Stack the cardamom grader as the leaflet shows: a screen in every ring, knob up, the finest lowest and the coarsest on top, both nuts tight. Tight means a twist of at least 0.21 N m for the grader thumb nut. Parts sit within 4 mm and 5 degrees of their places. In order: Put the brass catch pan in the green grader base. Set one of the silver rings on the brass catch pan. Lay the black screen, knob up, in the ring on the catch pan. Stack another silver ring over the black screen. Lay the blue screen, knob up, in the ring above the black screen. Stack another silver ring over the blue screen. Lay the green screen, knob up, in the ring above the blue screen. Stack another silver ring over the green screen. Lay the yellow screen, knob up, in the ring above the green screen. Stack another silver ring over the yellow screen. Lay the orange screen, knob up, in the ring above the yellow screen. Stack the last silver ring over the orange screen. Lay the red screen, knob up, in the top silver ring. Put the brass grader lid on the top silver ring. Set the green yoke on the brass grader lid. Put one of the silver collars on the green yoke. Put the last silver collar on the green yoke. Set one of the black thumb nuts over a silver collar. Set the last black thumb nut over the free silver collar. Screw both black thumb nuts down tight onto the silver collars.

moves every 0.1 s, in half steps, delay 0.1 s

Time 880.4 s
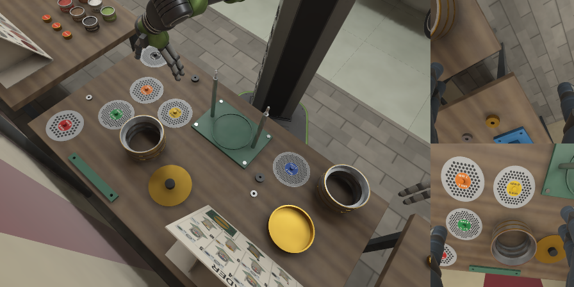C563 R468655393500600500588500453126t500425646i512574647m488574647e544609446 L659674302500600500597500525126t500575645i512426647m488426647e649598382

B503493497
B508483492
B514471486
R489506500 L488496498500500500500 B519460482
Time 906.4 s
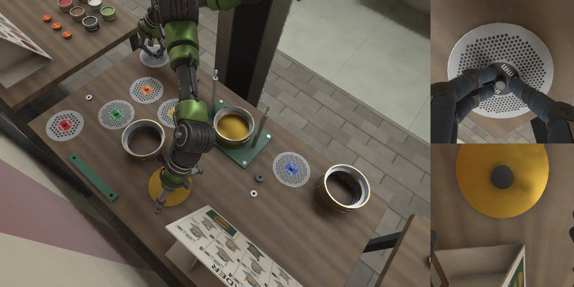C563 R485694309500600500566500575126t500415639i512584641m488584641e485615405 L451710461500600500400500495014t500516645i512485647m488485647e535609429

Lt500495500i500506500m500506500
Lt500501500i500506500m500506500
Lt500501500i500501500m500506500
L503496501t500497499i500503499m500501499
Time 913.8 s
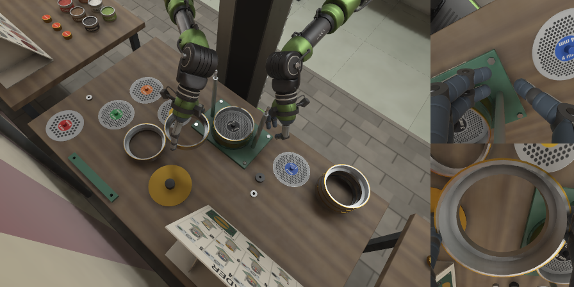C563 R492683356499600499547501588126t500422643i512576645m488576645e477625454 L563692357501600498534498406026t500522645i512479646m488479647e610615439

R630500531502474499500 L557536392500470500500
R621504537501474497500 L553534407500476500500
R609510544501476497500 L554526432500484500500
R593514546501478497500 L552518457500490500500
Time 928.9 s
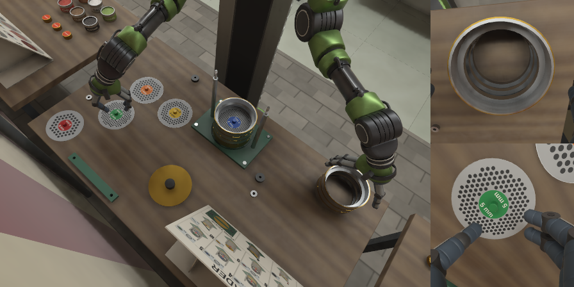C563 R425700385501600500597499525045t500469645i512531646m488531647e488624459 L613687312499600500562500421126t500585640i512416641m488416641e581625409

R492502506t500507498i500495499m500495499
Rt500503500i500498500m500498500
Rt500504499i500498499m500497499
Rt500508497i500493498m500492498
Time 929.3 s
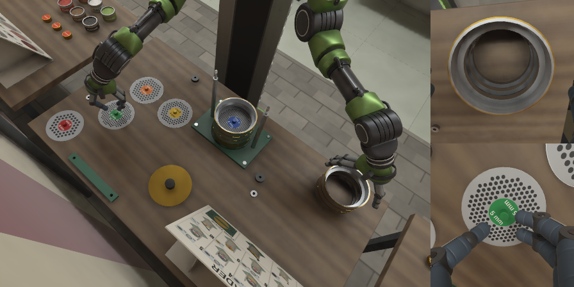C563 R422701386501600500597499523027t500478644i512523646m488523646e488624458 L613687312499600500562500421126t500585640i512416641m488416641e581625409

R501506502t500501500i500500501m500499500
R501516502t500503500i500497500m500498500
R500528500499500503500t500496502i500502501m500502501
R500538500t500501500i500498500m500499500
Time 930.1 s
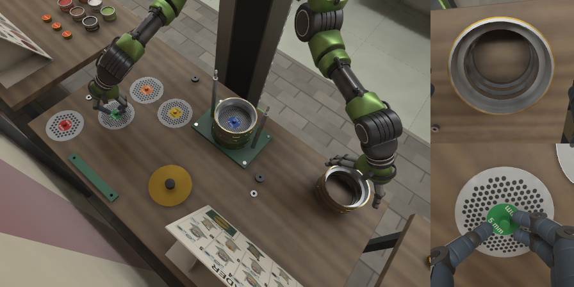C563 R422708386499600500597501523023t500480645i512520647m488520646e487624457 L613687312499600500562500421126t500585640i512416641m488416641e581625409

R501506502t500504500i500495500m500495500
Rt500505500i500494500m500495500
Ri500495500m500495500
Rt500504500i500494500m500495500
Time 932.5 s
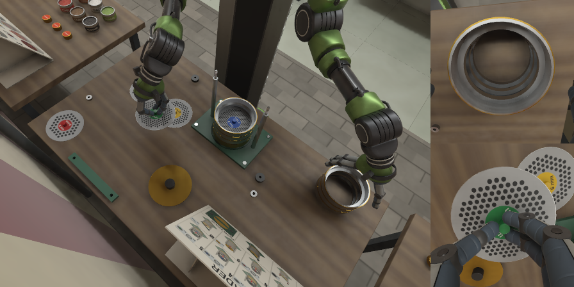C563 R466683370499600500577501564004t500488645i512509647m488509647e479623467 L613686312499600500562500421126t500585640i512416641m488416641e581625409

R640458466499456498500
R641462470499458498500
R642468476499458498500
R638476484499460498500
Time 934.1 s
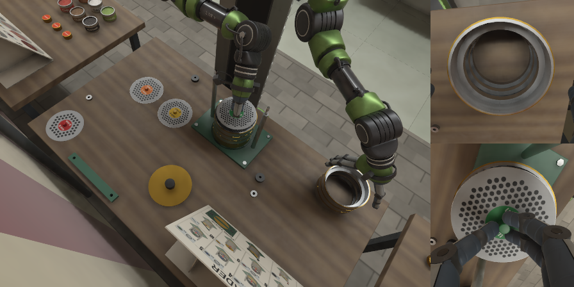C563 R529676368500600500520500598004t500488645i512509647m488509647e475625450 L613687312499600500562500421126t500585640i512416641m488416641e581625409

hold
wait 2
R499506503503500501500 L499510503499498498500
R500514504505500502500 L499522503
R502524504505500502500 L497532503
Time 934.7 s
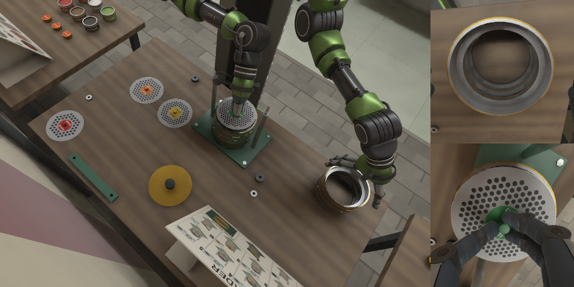C563 R529677368500600500520500598004t500488645i512509647m488509647e475625450 L613687312500600500562500422126t500585640i512416641m488416641e581625409

R501530502 L499536503
R499532503 L499532503
R499530503 L501524502t500495503i500505503m500504503
R499524503 L499514503t500494503i500506503m500505503
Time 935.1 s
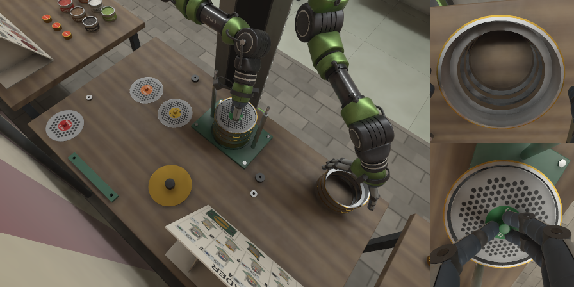C563 R529682368499600502520498598004t500488645i512509647m488509647e476625449 L613693312500600500562500422126t500585640i512416641m488416641e581625409

R499518503t500503499 L501508502t500494503i500505503m500506503
R499512503t500501500i500499500m500499500 Lt500495503i500504503m500506504
R501506502t500499500i500501500m500501500 Lt500497502i500504502
Rt500498500i500502500m500502500 L499500503t500499500i500502500m500501500
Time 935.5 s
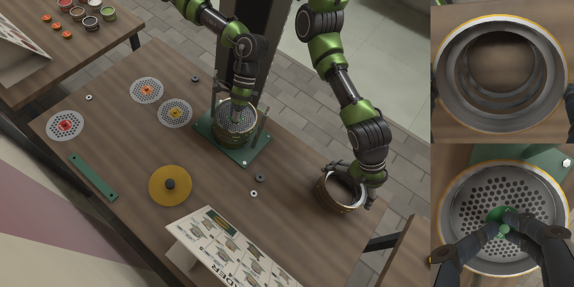C563 R529685369499600502520498598005t500488646i512509647m488510647e476625449 L613695312500600500562500422126t500579643i512420644m488421644e581625409

Rt500496500i500504500m500504500 Lt500493502i500507502m500507502
Rt500495500i500505500m500505500 Lt500485505i500511504m500512504
Rt500489500i500511500m500509500 Lt500483506i500513505m500513505
R499496503t500489500i500508500 L499496503t500479508i500517507m500518507
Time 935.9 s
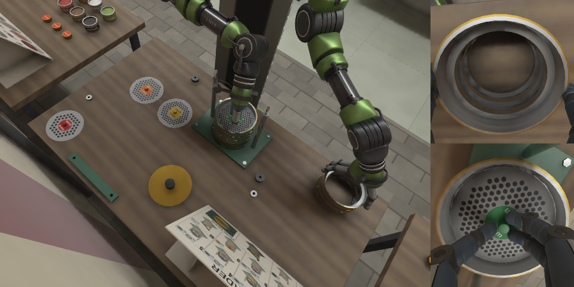C563 R529685369499600502520498598013t500484645i512513647m488514647e476625449 L613695312500600500562500422126t500578643i512423644m488423644e581625409

R499490503t500490500 L499490503
R499480503t500497500 L499482503i500517506m500517506
R498470501t500502500 L498472501
R485462495t500504501 L500462500
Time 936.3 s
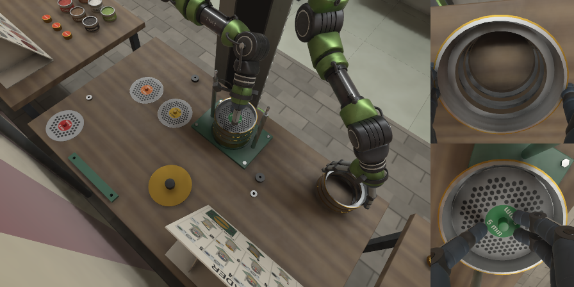C563 R529683369499600502520498598029t500474645i512520647m488520647e476625449 L613693312500600500562500422126t500578644i512423645m488423645e581625409

R470458491502502499500 L496458502
R450460484t500502500 L481456506500502500500
R436464481504504498500 L458456509500504500500
R421474483 L429458512500506500500
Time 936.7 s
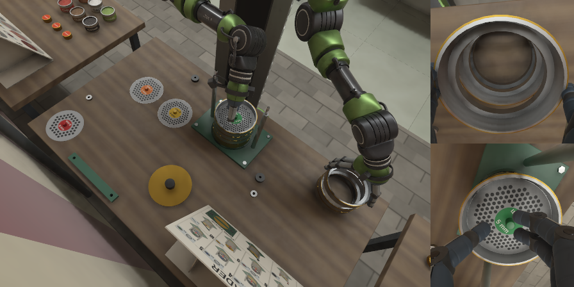C563 R525678367499600503521497598026t500478646i512520647m488520647e476625450 L612688312500600500562500422126t500578644i512424645m488423645e581625410

R411484489502506499500 L409462516500508500500
R405498500502506499500 L389464520500510500500
R401514512500508500500 L377466522500512500500
R403530527500508500500 L367468524500514500500
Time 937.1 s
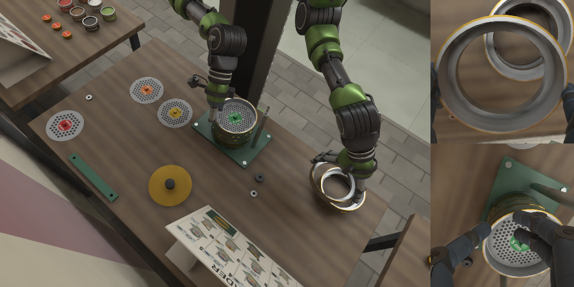C563 R509675364501600505524495597025t500479645i512520647m488520647e474625455 L597681314501600500558500419126t500578644i512424645m488423645e581625415

R405542541498510501500 L362470527500516500500
R409554552496510502500 L357474531501516502500
R415562561494510502500 L356476533499516503500
R422568567494510502500 L356478538499516503500
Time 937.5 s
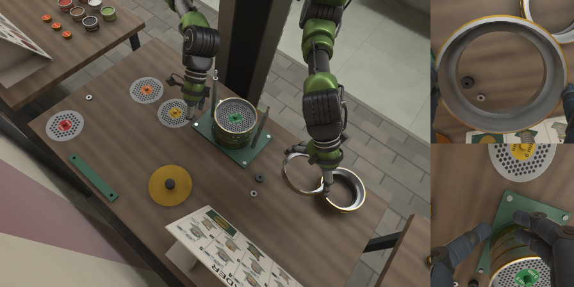C563 R494682371501600504529496596025t500478645i512520647m488520647e473623466 L574677318501600500551499414126t500578644i512424645m488424645e584624418

R428570571494508502500 L356478540501516502500
R436568570496508502500 L359478545501516502500
R443566567496508502500 L363480550501518502500
R454556556496508502500 L369484560501518502500
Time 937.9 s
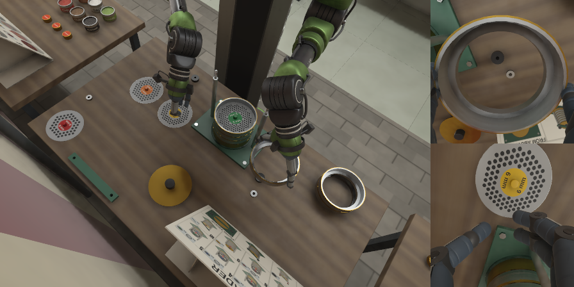C563 R482694381500600502534498594025t500478645i512520647m488520647e473619479 L551673325501600499543499410126t500577644i512424645m488424645e587625415

R463546548 L378486567501516502500
R478530531 L393488576501516502500
R490514517498502501500 L409488585501514502500
L431492595503514501500
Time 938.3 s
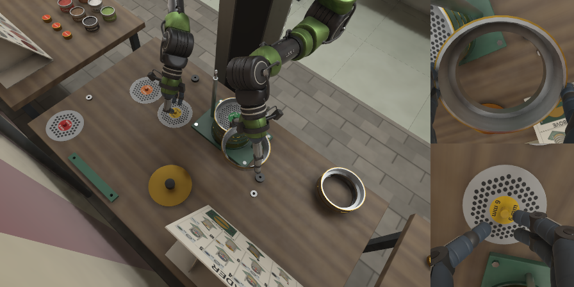C563 R476701388500600500537500593025t500478645i512520647m488520647e476616485 L531671336501600499534499406126t500577644i512424645m488424645e588625411

L452494604503512501500
R501500502 L475498608503512501500
L496500606501510502500
L514506598503508501500
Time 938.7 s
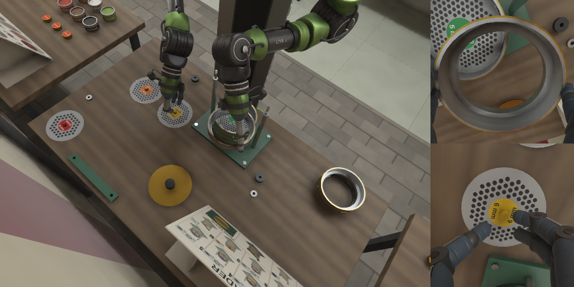C563 R476701389500600500537500593025t500478645i512520647m488520647e476616486 L523671352500600499528499404126t500577644i512424645m488424645e592625411

L527510586503508501500
L531518570
L530522552500504500500
L522516532500502500500
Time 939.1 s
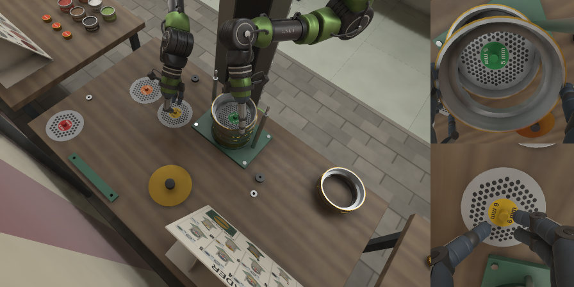C563 R476701389500600500537500593025t500478645i512520647m488520647e476616486 L527673366500600500524500403126t500577645i512424645m488424645e602623413

hold
hold
hold
L501500502t500479506i500517505m500517505
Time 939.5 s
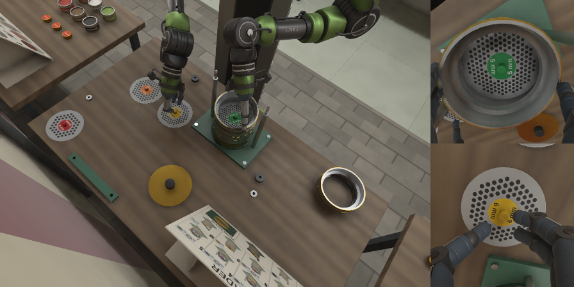C563 R476701389500600500537500593025t500478645i512520647m488520647e476616486 L529674369500600499523499403120t500568648i512431648m488430648e606622414

Lt500487502m500512502
Li500510502
Lt500496499m500509501
Lt500497499i500509501m500509501
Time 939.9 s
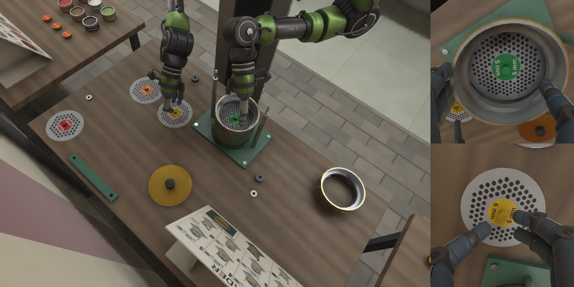C563 R476701389500600500537500593025t500478645i512520647m488520647e476616486 L529674369500600500523500403098t500552651i512437650m488437649e606622414

Lt500497499i500510501m500510501
L502500499500500500500t500497499i500510500m500510501
Lt500497499i500510500m500510500
Lt500497499i500510500m500510500
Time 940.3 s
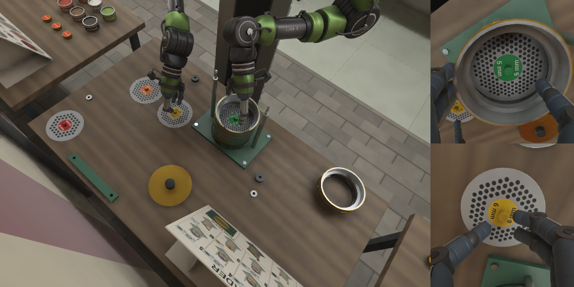C563 R476701389500600500537500593025t500478645i512520647m488520647e476616486 L529674370500600500523500403090t500548650i512441649m488441649e606622414

Lt500496499i500510500m500511500
Lt500496499i500511500m500511500
Lt500495498i500511499m500512499
L500500496t500499499i500508500m500508500
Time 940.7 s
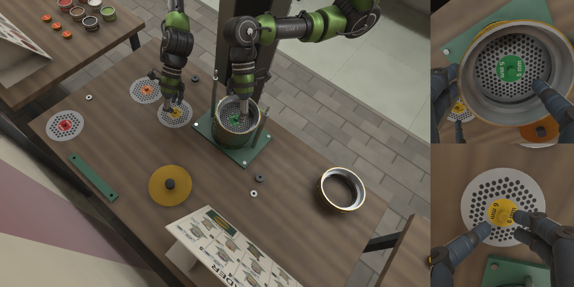C563 R476701389500600500537500593025t500478645i512520647m488520647e476616486 L529674370500600500523500403082t500544649i512446649m488445649e607622414

L500498496t500514499i500494499m500494499
Lt500532496i500475496m500475496
L501496497t500536493i500474494m500474494
Lt500529492i500476492m500476492
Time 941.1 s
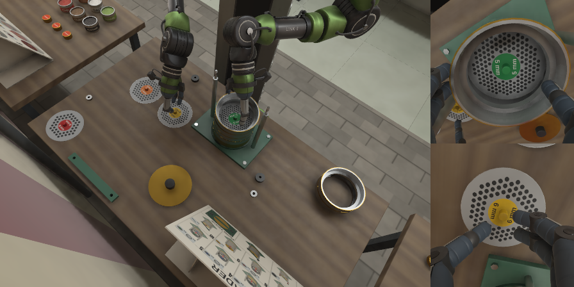C563 R476701389500600500537500593025t500478645i512520647m488520647e476616486 L528674370500600500523500403114t500563647i512432646m488432646e606622414

Li500487495m500487495
hold
Li500499500m500499500
hold
Lm500501500
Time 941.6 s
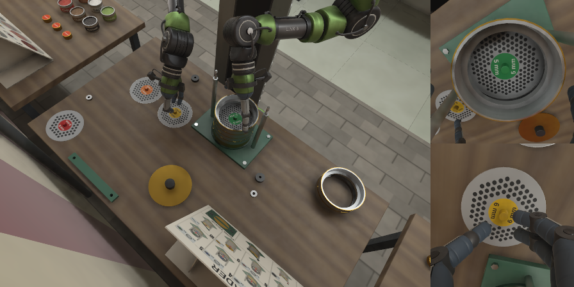C563 R476701389500600500537500593025t500478645i512520647m488520647e476616486 L529674369500600500523500403126t500585640i512415641m488415640e606622414

L502500499i500501500
L501506493
L503514486
L504520483
L503524486
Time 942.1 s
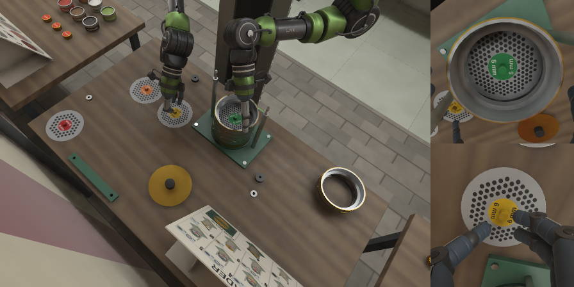C563 R476701389500600500537500593025t500478645i512520647m488520647e476616486 L529675368500600500523500403126t500585640i512416641m488416641e606622414

L501522491
L501518497t500498501i500502501m500501501
L500512500t500495503i500504503m500504503
L500508500t500496503
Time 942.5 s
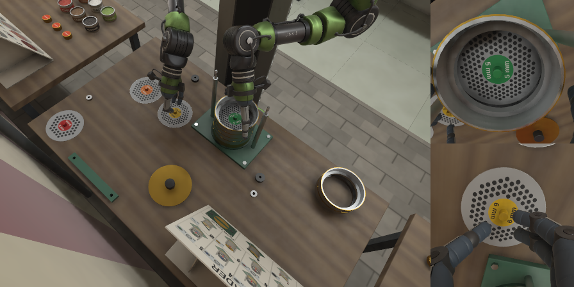C563 R476701389500600500537500593025t500478645i512520647m488520647e476616486 L529678366500600500523500403126t500584640i512417641m488417641e605622414

Lt500496503i500504503m500505503
Lt500496502i500501500m500502501
Lt500494503m500501500
Lt500494502
L501500502i500505502m500505502
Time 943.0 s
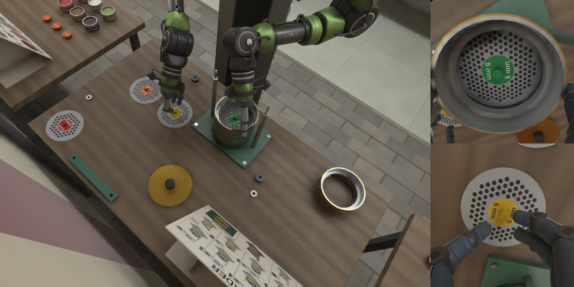C563 R476701389500600500537500593025t500478645i512520647m488520647e476616486 L529679366500600500523500403126t500577644i512419642m488419642e605622414

L500500504t500490504i500512505m500511505
L501500508t500483506i500517507m500517507
L500500511t500482506
L500502511t500479507i500516506m500516506
L500502511
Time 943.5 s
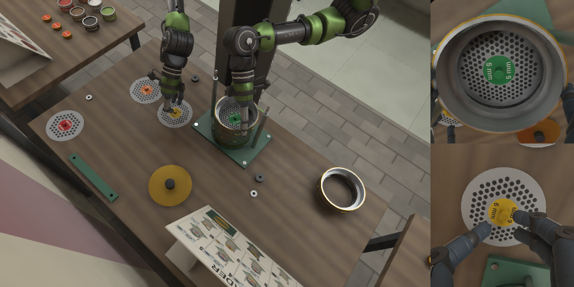C563 R476701389500600500537500593025t500478645i512520647m488520647e476616486 L529679367500600500523500403126t500577644i512422644m488422644e606622414

hold
Lm500515505
hold
L502502499
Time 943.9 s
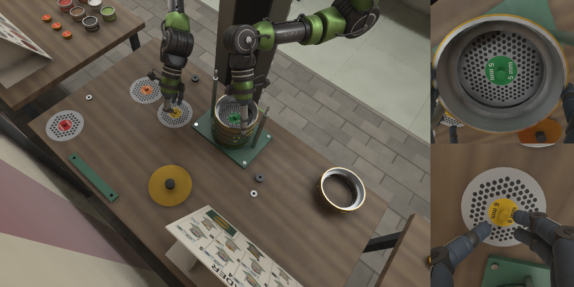C563 R476701389500600500537500593025t500478645i512520647m488520647e476616486 L529679368500600500523500403126t500577644i512423644m488423644e606622414

hold
hold
hold
R501510497 L502504499t500488504i500509503m500509503
R501524497 Lt500498501i500502501m500502501
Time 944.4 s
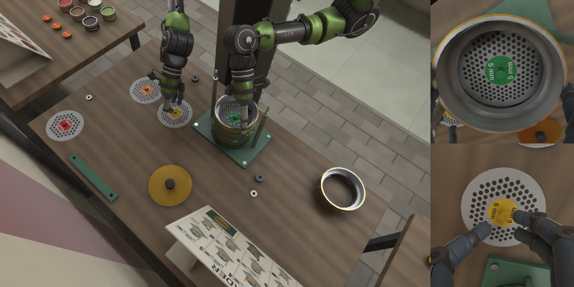C563 R476701389500600500537500593025t500478645i512520647m488520647e476616486 L529679368500600500523500403126t500577645i512422644m488422644e606622414

R501536497 Lt500501499i500499499m500499499
R501540497 Lt500503499i500498499m500498499
R500536500 Lt500503498i500497498m500497498
R502526499t500504500i500494500m500495500 Lt500506496i500496497m500496497
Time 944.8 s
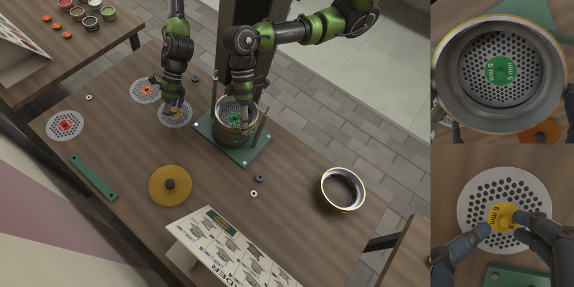C563 R476707388500600500537500593025t500478645i512520647m488520647e476617484 L529679368500600500523500403126t500580643i512419643m488420643e606622414

R500516500t500505500 L500496500i500496497m500496497
R500510500t500505500i500494499m500494500 L501490502i500498499m500498499
Rt500505500i500493499m500494500 L501480502
Rt500505500i500494500m500494500 L500470500
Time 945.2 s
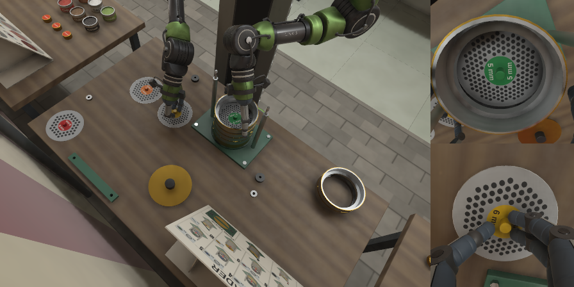C563 R476710388500600500537500593014t500483645i512515647m488515647e476618483 L529679368500600500523500403126t500585639i512416640m488416640e606622414

Rt500505500i500495500m500494500 L502462488502496499500
Rt500505500i500501500m500494500 L505458474503490501500
Rt500501500m500494500 L510462455504484500500
Rt500501499i500498499m500499499 L518468439504480500500
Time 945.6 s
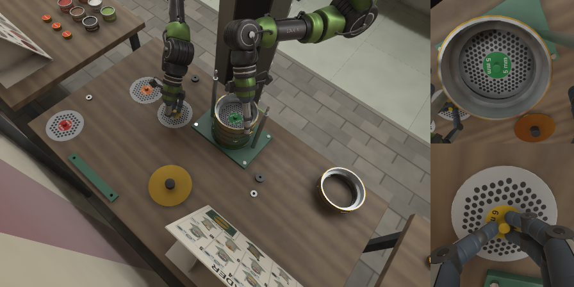C563 R476710388500600500537500593005t500488646i512512647m488509647e476618483 L529673366500600501526501403126t500585639i512416640m488416641e605622415

R501498502t500504498i500495498m500498498 L526476420503476501500
R501492502i500495499 L533484406500474500500
R500482500m500498499 L540492397500472500500
R502470499t500503499 L548500391500470500500
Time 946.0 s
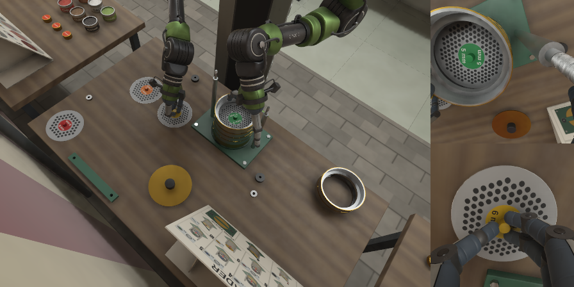C563 R476709388500600500537500593004t500489645i512511647m488508646e476618483 L533669353499600503539503408126t500585639i512416640m488416641e599623416

R503450492500498500500 L561508391500472500500
R506430482 L574516392497474499500
R512408467 L589524401497476499500
R521396457500496500500 L601528409497478499500
